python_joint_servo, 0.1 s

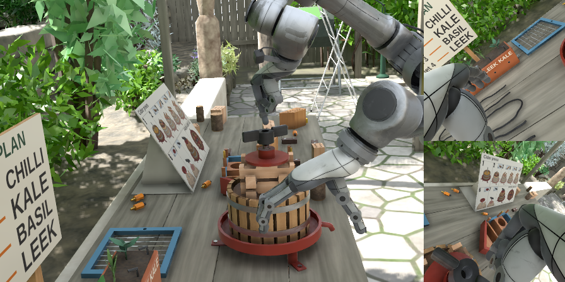R joints 128 24 -108 74 -68 101 -44, 570 22 296, 0 0 -100, 27 -96 0, 0, tips 22 48 87, 19 52 134, 7 47 80, -11 43 72. L joints 83 99 -87 127 74 -43 42, 587 389 203, 3 -1 -100, -96 27 -3, 104, tips 7 27 126, 25 -129 125, 7 -129 125, -12 -129 121. Torso joints 659. Base. Camera 833 1143 602, -11 -95 -29, -99 14 -7
right.servo_j([2.232, 0.416, -1.878, 1.295, -1.191, 1.771, -0.769])
right.gripper.move(0.000)
right.move_thumb(0.022, 0.048, 0.087)
right.move_index(0.019, 0.052, 0.134)
right.move_middle(0.007, 0.047, 0.080)
right.move_ring(-0.011, 0.043, 0.072)
left.servo_j([1.451, 1.727, -1.520, 2.218, 1.287, -0.747, 0.730])
left.gripper.move(0.104)
left.move_thumb(0.007, 0.027, 0.126)
left.move_index(0.025, -0.129, 0.125)
left.move_middle(0.007, -0.129, 0.125)
left.move_ring(-0.012, -0.129, 0.121)
torso.move(0.659)
base.move(0.000, 0.000, 0.000)

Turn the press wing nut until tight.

right.servo_j([2.221, 0.400, -1.874, 1.320, -1.185, 1.762, -0.731])
right.move_thumb(0.023, 0.047, 0.086)
right.move_index(0.019, 0.051, 0.135)
right.move_middle(0.006, 0.048, 0.080)
left.servo_j([1.451, 1.728, -1.521, 2.218, 1.287, -0.746, 0.729])
left.move_thumb(0.007, 0.026, 0.126)
left.move_middle(0.007, -0.128, 0.126)
left.move_ring(-0.011, -0.130, 0.121)
